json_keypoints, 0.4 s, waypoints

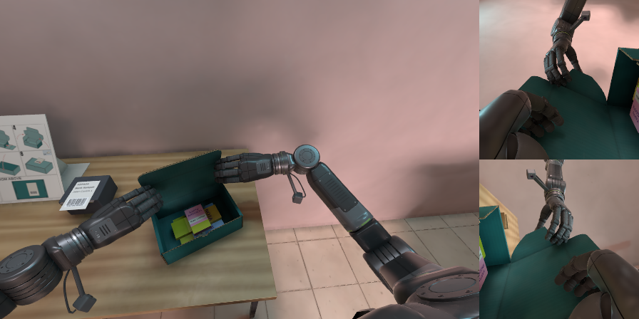R 470 -136 170, 62 58 -52, -37 81 46, 61, tips 14 8 124, 21 85 125, 4 84 125, -12 85 122, -27 86 109. L 436 92 169, 76 -38 -52, 13 88 -46, 61, tips 13 -8 124, 21 -84 126, 4 -84 125, -12 -85 122, -27 -87 110. Base. Camera 77 -28 612, 69 -25 -68, -34 -94 1
{"right": {"points": [395.2, -205.4, 233.1, 485.0, -168.6, 151.7, 455.2, -102.9, 189.2], "thumb": [13.5, 8.2, 124.0], "index": [21.0, 84.6, 125.4], "middle": [4.2, 84.4, 125.1], "ring": [-12.4, 84.7, 121.7], "little": [-27.0, 86.4, 109.4]}, "left": {"points": [344.4, 138.3, 231.9, 441.1, 128.2, 150.7, 430.7, 56.6, 187.9], "thumb": [13.4, -7.9, 124.1], "index": [21.0, -84.0, 125.6], "middle": [4.1, -84.4, 125.2], "ring": [-12.3, -84.9, 121.6], "little": [-27.4, -86.6, 109.6]}, "base": [0.0, 0.0, 0.000]}

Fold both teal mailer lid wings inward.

{"right": {"points": [376.4, -171.8, 227.3, 469.4, -133.6, 151.2, 450.5, -74.3, 197.3], "thumb": [18.1, 12.0, 125.0], "middle": [4.2, 84.8, 125.1], "ring": [-12.5, 84.7, 121.7], "little": [-28.2, 86.2, 108.8]}, "left": {"points": [336.4, 100.7, 226.7, 436.4, 91.2, 150.6, 435.6, 29.2, 196.2], "thumb": [18.9, -12.7, 124.0], "index": [21.0, -84.1, 125.1], "middle": [3.8, -83.8, 125.4], "ring": [-12.4, -84.8, 121.6], "little": [-27.4, -86.6, 108.6]}, "base": [0.0, 0.1, 0.000]}
